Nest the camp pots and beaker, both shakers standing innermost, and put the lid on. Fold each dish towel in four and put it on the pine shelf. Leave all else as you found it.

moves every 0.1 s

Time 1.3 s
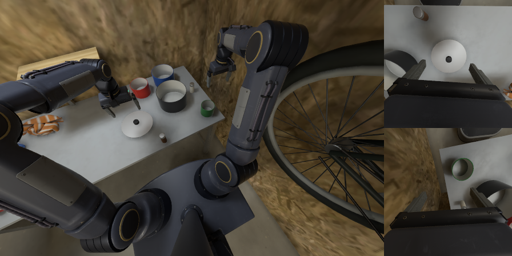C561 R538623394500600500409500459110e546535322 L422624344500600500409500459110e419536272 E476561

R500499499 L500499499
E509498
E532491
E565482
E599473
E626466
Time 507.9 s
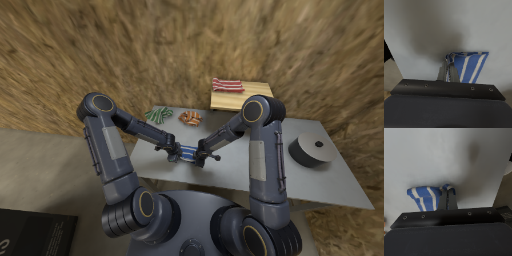C551 R511689334489599511483509402003e554562317 L480689339513599507517490598006e423570328 E508552

R502485504 L501485503
R502484504502499499500 L502484504501499500500
R503482505503500499500 L503482505502500500500
R505481506503500499500 L505480506504500500500
R506479507504500500500 L506479507504500499500
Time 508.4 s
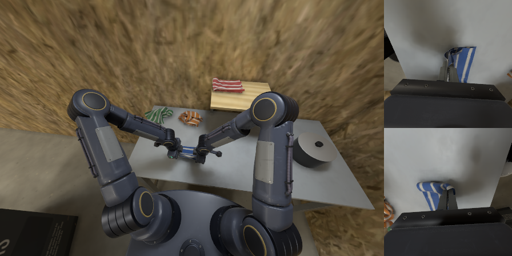C551 R512680337491599515485513402003e558556313 L481679342513599511516487598003e422563323 E508552

R506479508504500500500 L507479508504500499500
R506478508504500499500 L506478509505500499500
R506479508504500499500 L506478508505500500500
R506478508505500499500 L506478507504500499500
R506478507505500499500 L507478508504500499500e498491491
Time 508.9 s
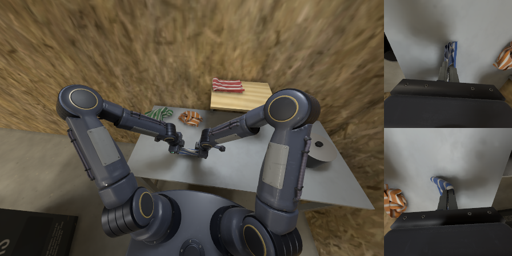C551 R515670341492597521485519403003e563549307 L484670346514597517516480597003e423556318 E508552

R507478507505500499500 L507478508505500499500e499492491
R507479507504500499500 L508479507505500500500
R509479507505500499500 L509479506505500499500
R511478506506500499500 L511479505505500499500
R512478504506500499500 L512478505506500499500
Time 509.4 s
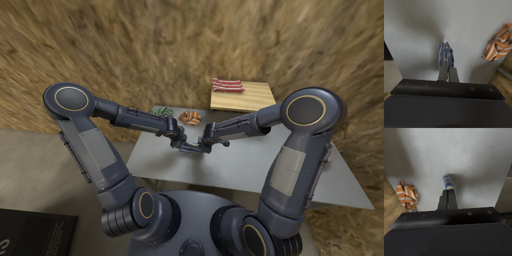C551 R519658345493595530485529405003e567543299 L488658351516595526515472595003e423551313 E508552

R512479503506500499500 L513478504506500499500
R513479504506500499500 L513478504507500499500
R513479503506500499500 L513479503506500499500
R512480503505500499500 L512480503506500499500
R510482503505500499500 L511482503505500499500
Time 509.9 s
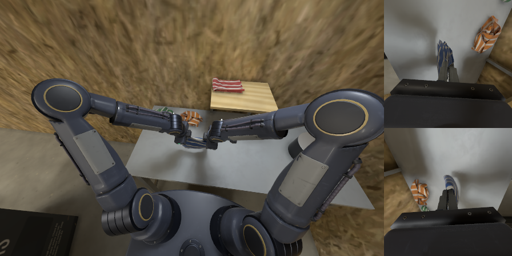C551 R525647348495592539486538409003e571537290 L495647353518592535514462591003e426546309 E508552

R508486502504500499500 L508486502504500499500
R506490501503500500500 L505491501503500500500
hold
L501498499
L500499499
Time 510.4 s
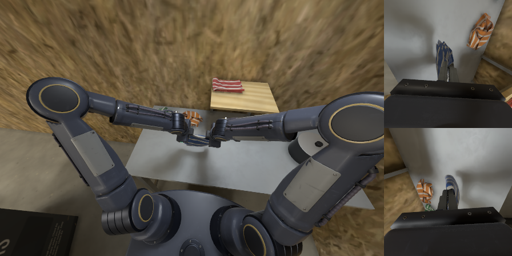C551 R528643349495590543486542410003e573536286 L497643354518590539515458590003e428544307 E508552

hold
hold
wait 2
B500493500
B500479500
B500464501
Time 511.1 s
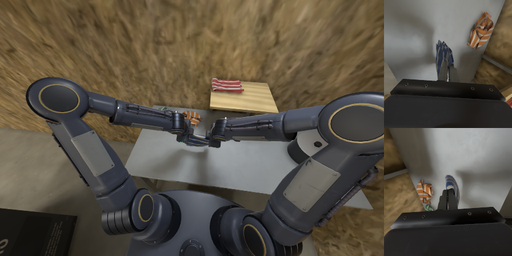C551 R528643348496590543486542410003e575536286 L498643354518590539514458590003e429544307 E508552

B500451501
B500442501
B500438500
B500441500
B500448501
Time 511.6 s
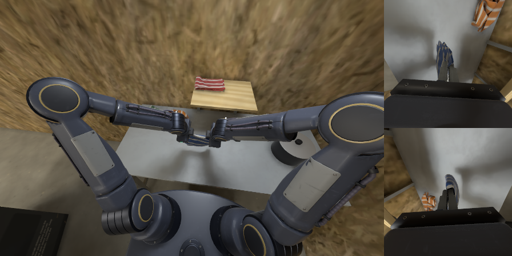C551 R528643349495590543486542410003e572536286 L497643354518590539515458590003e427544307 E508552

B500459501
B500475500
hold
hold
hold
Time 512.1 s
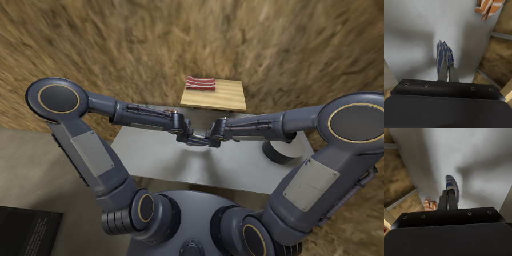C551 R527643349495590543486542410003e572536286 L496643354518590539515458590003e427544307 E508552

hold
hold
hold
hold
hold
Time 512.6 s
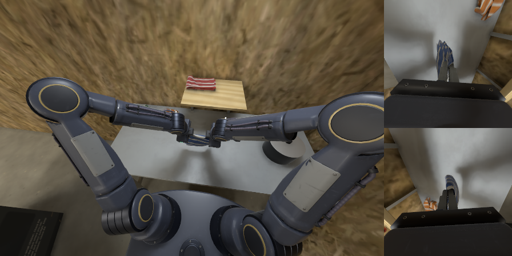C551 R528643349495590543486542410003e573536286 L497643354518590539515458590003e428544307 E508552

hold
hold
hold
R502495500501500500500 L502495500501500500500
R505489502502500500500 L505489501502500500500
R511478504503499500500 L511478504503499499500
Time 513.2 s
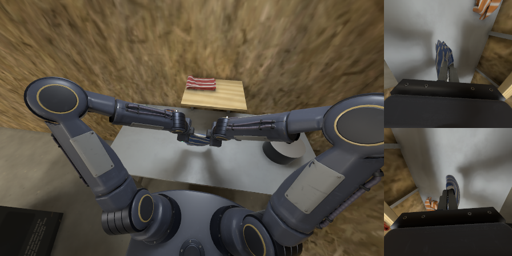C551 R529640349495589544486543411003e574535284 L498640354518590541514457589003e428544306 E508552

R516469507505499499500 L516468507505499499500
R519462509506499499500 L519461508506499499500
R520459510507499499500 L520458509507499499500
R521457511507499499500 L521457509507499499500
R521457511507499499500 L521457510507499499500
